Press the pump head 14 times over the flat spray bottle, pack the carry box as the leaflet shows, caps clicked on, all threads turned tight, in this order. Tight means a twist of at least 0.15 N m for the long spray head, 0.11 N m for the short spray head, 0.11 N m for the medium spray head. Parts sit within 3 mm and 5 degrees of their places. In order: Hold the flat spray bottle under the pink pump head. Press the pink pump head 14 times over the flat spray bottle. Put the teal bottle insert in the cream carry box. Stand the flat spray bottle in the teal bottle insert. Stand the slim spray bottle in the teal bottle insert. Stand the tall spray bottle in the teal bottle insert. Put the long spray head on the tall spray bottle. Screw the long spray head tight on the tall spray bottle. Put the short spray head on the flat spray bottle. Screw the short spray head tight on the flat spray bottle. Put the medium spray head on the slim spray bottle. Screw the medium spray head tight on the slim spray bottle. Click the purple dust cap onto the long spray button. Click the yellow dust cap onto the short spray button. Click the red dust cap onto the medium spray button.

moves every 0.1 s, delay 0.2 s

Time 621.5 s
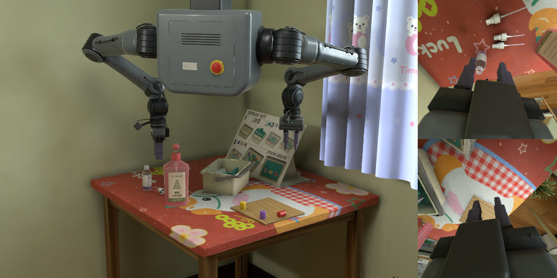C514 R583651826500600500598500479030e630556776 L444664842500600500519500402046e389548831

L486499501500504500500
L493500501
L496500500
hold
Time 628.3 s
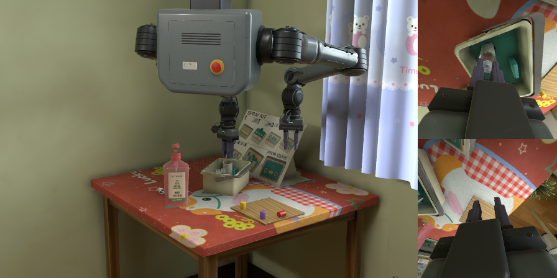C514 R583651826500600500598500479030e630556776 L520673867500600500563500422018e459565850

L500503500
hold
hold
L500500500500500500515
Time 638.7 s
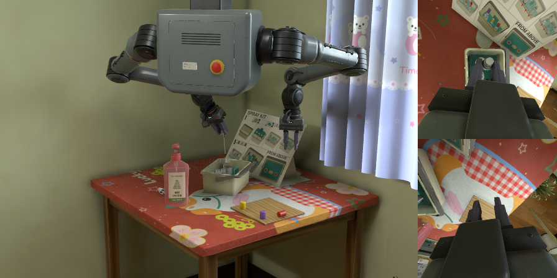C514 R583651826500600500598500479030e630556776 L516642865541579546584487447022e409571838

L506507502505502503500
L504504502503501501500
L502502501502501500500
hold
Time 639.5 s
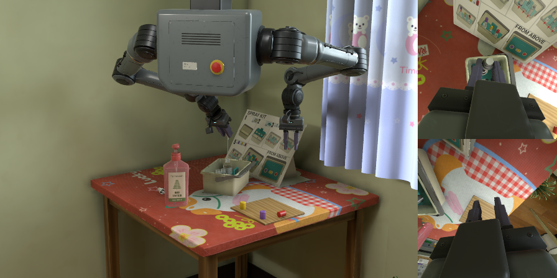C514 R583651826500600500598500479030e630556776 L520646867539575554581499442022e415573841

hold
L500517500
L500534499
L500540498501500500500e509511498
L500539499e510510499
L499534500497500496500e504510496
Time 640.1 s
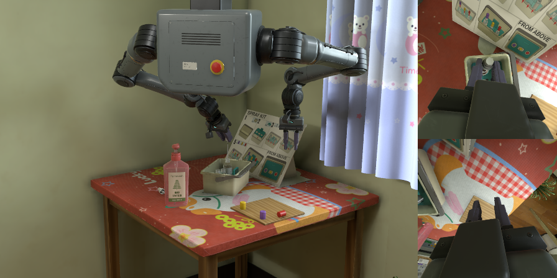C514 R583651826500600500598500479030e630556776 L520655867539575554582500442022e417577840

L499527499494501492500e497508494
L498519501495500492500e496505495
L498513501496500494510
L500507500498500497504
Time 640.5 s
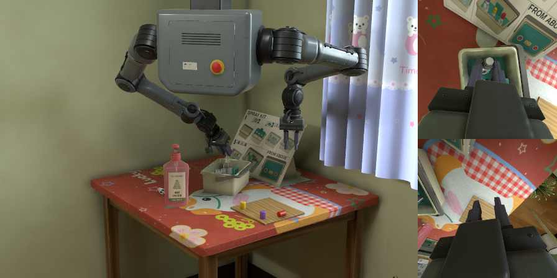C514 R583651826500600500598500479030e630556776 L519669867544574550581491442022e418580838

hold
L501500499
L501500498
L502500498
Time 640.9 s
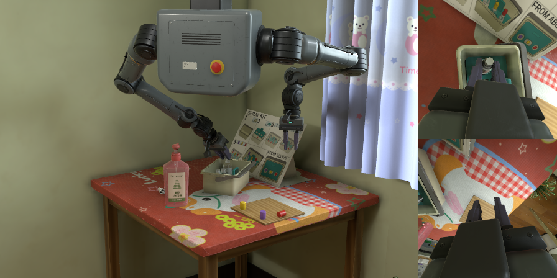C514 R583651826500600500598500479030e630556776 L519671867547574549581486443026e418581837

L502500499500500501500
L501500500504500506500
L500500500507500512510
L501500500499501513500
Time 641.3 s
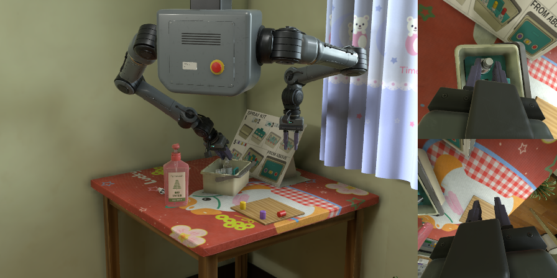C514 R583651826500600500598500479030e630556776 L520671867545574549581489442026e419582838

L501499501490501512500
L499497503486500511500e517500506
L499497502484499511500
L500498501484499512500
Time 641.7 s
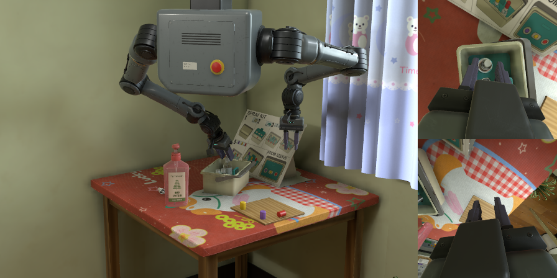C514 R583651826500600500598500479030e630556776 L520671867532584545581500441036e425582839

L500499500484500512500
L499499500483500512500
L499499500484499512500
L500500500486499511500
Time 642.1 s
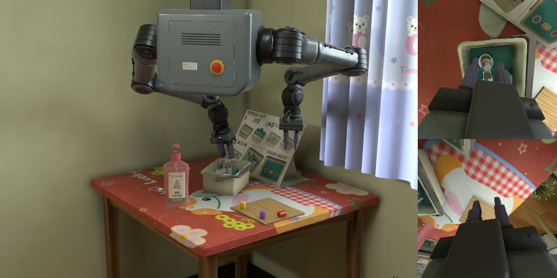C514 R583651826500600500598500479030e630556776 L520671867517596524581500441036e438582843

L500499499488500509500e533491506
L499499499491500506500
L499499500494500504500
hold
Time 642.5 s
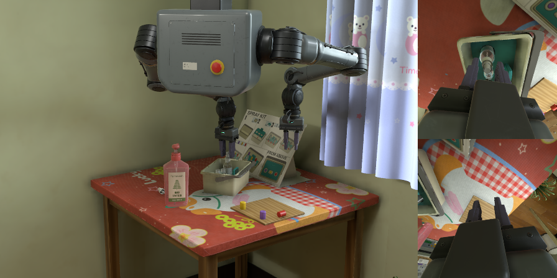C514 R583651826500600500598500479030e630556776 L520670867503600504581500441036e452579845

Le504495502
hold
hold
hold
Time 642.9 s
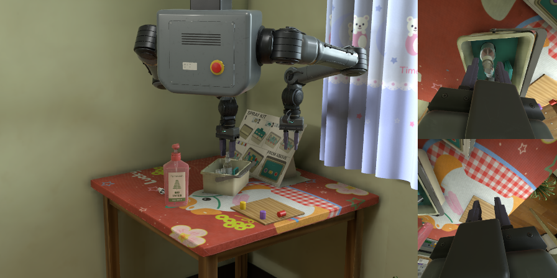C514 R583651826500600500598500479030e630555776 L520670867500600500581500442036e454577846

hold
L500501501500500500490
L501502501499500500464
hold
hold
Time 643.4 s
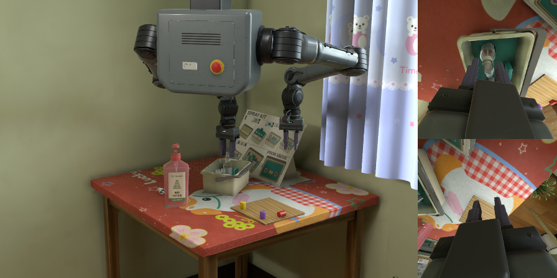C514 R583651826500600500598500479030e630556776 L520670867500600500581500442036e455578845

hold
hold
hold
hold
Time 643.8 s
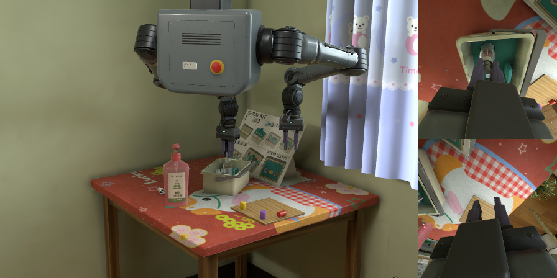C514 R583651826500600500598500479030e630556776 L520671867500600500581500441016e455578845

L499502499
L499504498500503500500
L499505498500522500500
L499505498500542500500
L499505498500551500500
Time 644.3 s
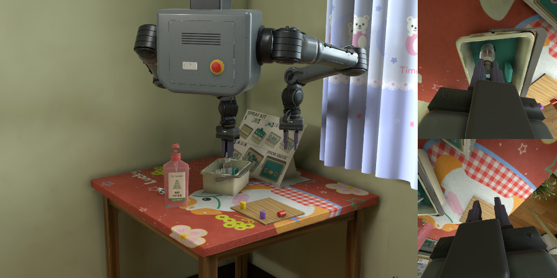C514 R583651826500600500598500479030e630556776 L520671867500600500572500431016e455577846

L499505498500553500500
L499505498500554500500e504488506
L499505498500554500500e505487506
L499505498500554500500e504489504
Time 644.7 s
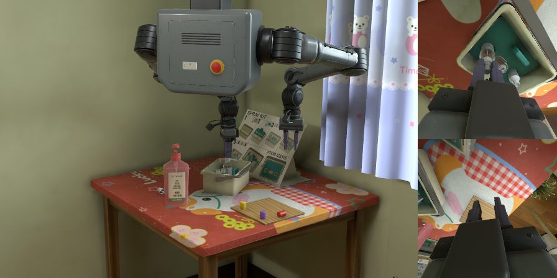C514 R583651826500600500598500479030e630556776 L520671867500600500512500401016e455574847

L499505498500553500500e506488504
L499505498500553500500
L499505498500553500500
L499505498500554500500
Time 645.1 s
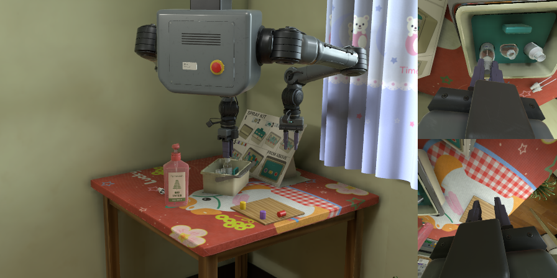C514 R583651826500600500598500479030e630556776 L520671867500600500429500429016e458566850

L499505498500554500500
L499505498500553500500
L499505498500553500500
L499505498500554500500e510485502
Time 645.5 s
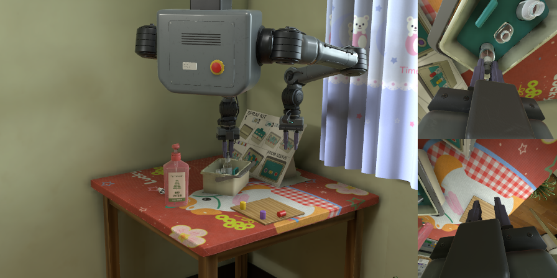C514 R583651826500600500598500479030e630556776 L520671867500600500400500502016e461561852

L499505498500554500500e513485502
L499505498499554500500
L499505498499553500500e505494499
L499505498500553500500e502500499
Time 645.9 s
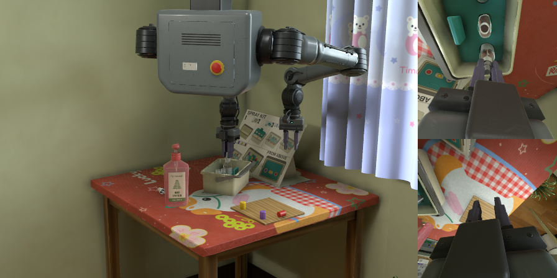C514 R583651826500600500598500479030e630556776 L520671867500600500425500567016e464555852

L499505498500553500500e501500499
L499505498500554500500e503502500
L499505498499554500500e500502499
L499505498499553500500e500503499
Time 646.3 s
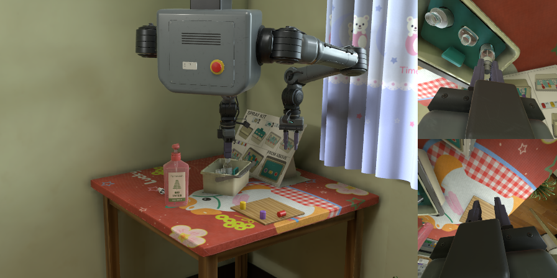C514 R583651826500600500598500479030e630556776 L520671867500600500506500600016e466552853

L499505498500553500500e504501500
L499505498500554501500e510495499
L499505498500550501500
L499503499500531500500
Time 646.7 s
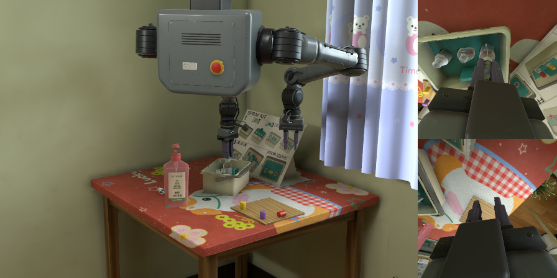C514 R583651826500600500598500479030e630556776 L520671867500600500576500564016e467551853

L499500499500511500510
L499500499500502500508
L500500500
hold
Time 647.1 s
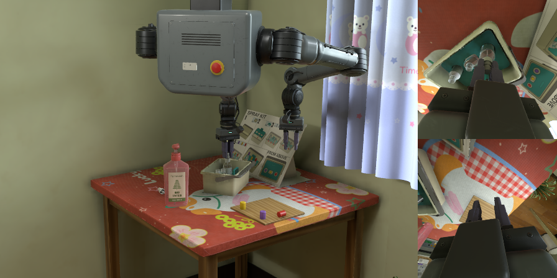C514 R583651826500600500598500479030e630556776 L520671867500600500591500541017e469548852

hold
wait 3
L500500500500479500500
L500500500500458500500
L500500500500452500500
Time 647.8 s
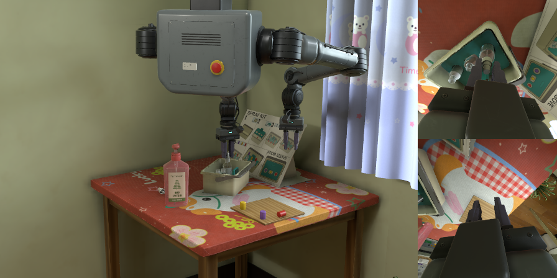C514 R583651826500600500598500479030e630556776 L520671867500600500589500545024e468549853

L500500500500451500500
L500500500500451500500
L500501500500451500500
L500501500500451500500
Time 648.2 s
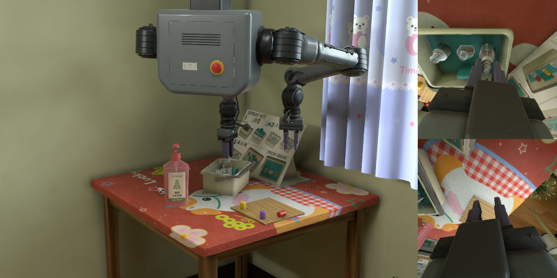C514 R583651826500600500598500479030e630556776 L520671867500600500535500594024e463556852

L500500500500451500500
L500500501500451500500
L500500500500452500500
L500500500500452500500
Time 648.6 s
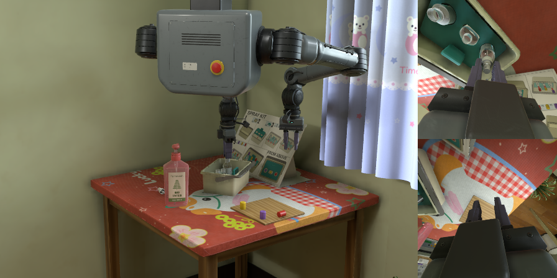C514 R583651826500600500598500479030e630556776 L520671867500600500461500592024e460562851

L500501500500451500500
L500501500500451500500
L500500500500455500500
L500500500500472500500
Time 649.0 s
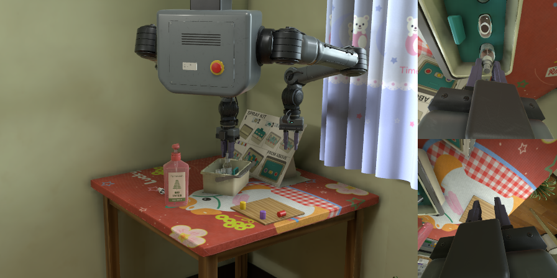C514 R583651826500600500598500479030e630556776 L520671867500600500409500541024e457568850

L500500500500490501500
hold
L501500500500501500476
L500500500
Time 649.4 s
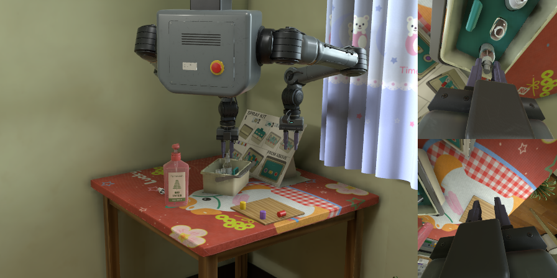C514 R583651826500600500598500479030e630556776 L520671867499600500400499508024e457570849

hold
hold
hold
hold
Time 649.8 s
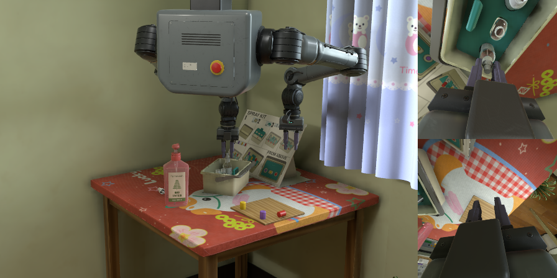C514 R583651826500600500598500479030e630556776 L520671867500600500400500508021e457570849

hold
L500502499
L499505499500503500500
L499505498500520500500e503493502
L499505498500538500500
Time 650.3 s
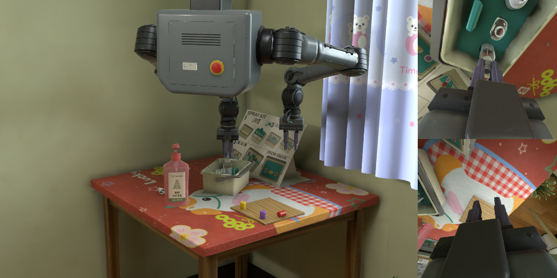C514 R583651826500600500598500479030e630556776 L520671867500600500401500510016e457570849

L499505498500547500500
L499505498500548500500
L499505498500549500500
L499505498500549500500
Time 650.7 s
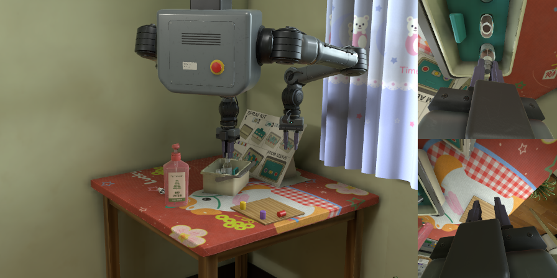C514 R583651826500600500598500479030e630556776 L520671867500600500426500568015e459564851

L499505498500548500500
L499505498500548500500
L499505499500549500500
L498506499500546500500
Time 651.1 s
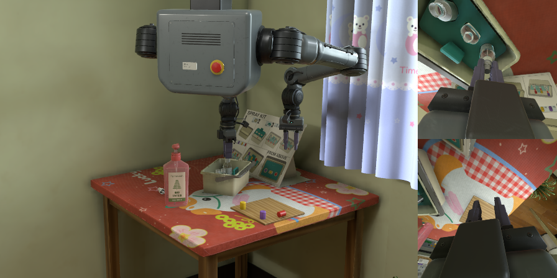C514 R583651826500600500598500479030e630556776 L520672867500600500490500600015e462559852

L497509498500528500500
L497512496501510501500
L496516495
L495519494500504500500
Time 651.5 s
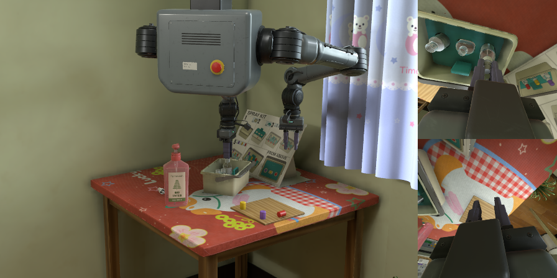C514 R583651826500600500598500479030e630556776 L520672867500600500533500594016e464556852

L495519493499523500500
L495518493500543501500
L495518493500551501500
L495518494499549501500
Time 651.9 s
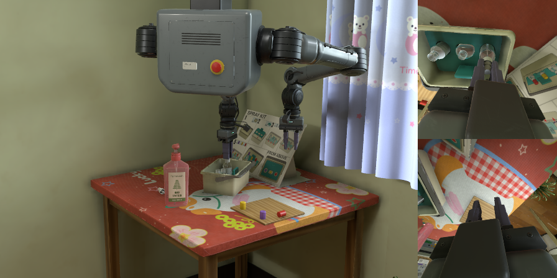C514 R583651827500600501598500479030e630556776 L520672867500600500562499578016e466553852

L495518494499531501500
L495518493500512501500
hold
hold
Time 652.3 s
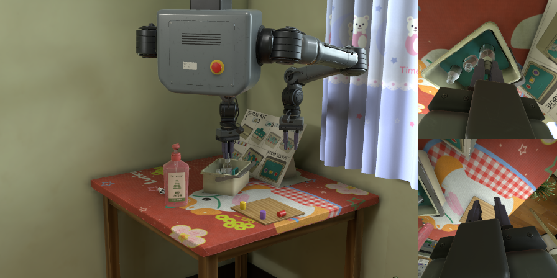C514 R583651827500600501598500479030e630556776 L520672867500600501591499542016e469549852

L496513495
L498509496
L499504498
L500500499499501501517
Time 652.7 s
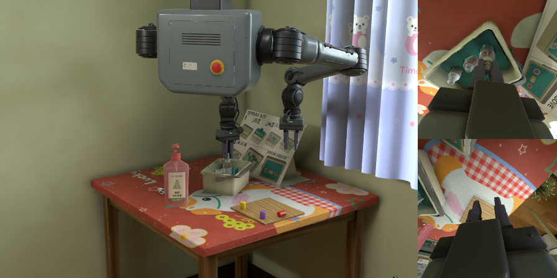C514 R583651826500600500598500479030e630556776 L520672867500600501591499542016e469549852

L500500500
hold
hold
hold
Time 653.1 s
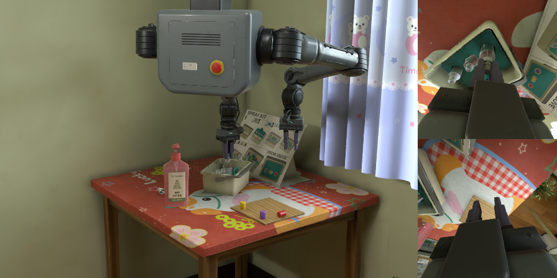C514 R583651826500600500598500479030e630556776 L520672867500600500591500541016e470549852

hold
L500497500
L500482500
L500469500500496500485
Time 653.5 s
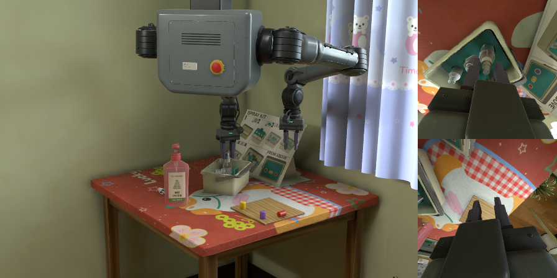C514 R583651826500600500598500479030e630556776 L520672867499600500591501541033e470549852

L500477501500477500500
L500493500500457500500
L499501499500449500500e491512501
L500501500500448500500
